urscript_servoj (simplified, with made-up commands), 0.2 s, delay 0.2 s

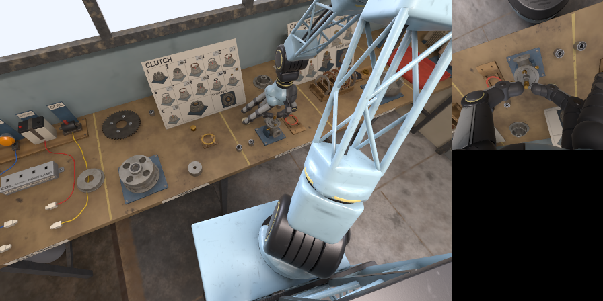R joints 39 25 22 126 -17 31 -83, 541 -178 127, 1 0 -100, 20 98 0, 12, tips 0 -19 158, 30 125 157, 0 17 160, -30 124 157. Torso joints 498. Camera 6 184 835, 51 -15 -85, -28 -96 0
servoj([0.6858, 0.4389, 0.3835, 2.1967, -0.3050, 0.5486, -1.4422])
rq_move(234)
set_thumb([0.000, -0.019, 0.158])
set_index([0.030, 0.125, 0.157])
set_middle([0.000, 0.017, 0.160])
set_ring([-0.030, 0.124, 0.157])
set_torso([0.498])

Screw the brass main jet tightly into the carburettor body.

servoj([0.8627, 0.4785, 0.5902, 2.1983, -0.4740, 0.5846, -2.0982])
set_index([0.030, 0.126, 0.156])
set_middle([0.000, 0.016, 0.160])
